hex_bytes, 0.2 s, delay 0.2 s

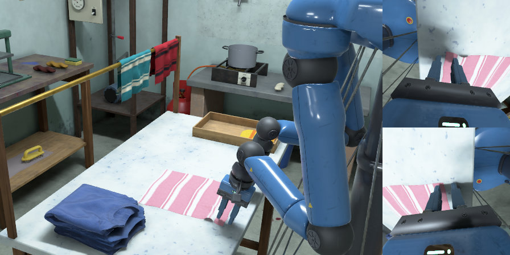R 220 736 1252, -21 97 8, 90 23 -38, 26. L 139 734 1060, -22 97 9, -90 -24 38, 27. Base. Camera 759, 2 39 92, 100 -5 0

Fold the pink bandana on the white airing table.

7FD81A77E7E281B7FD9028017EF77F83F7FF8008EF800800800
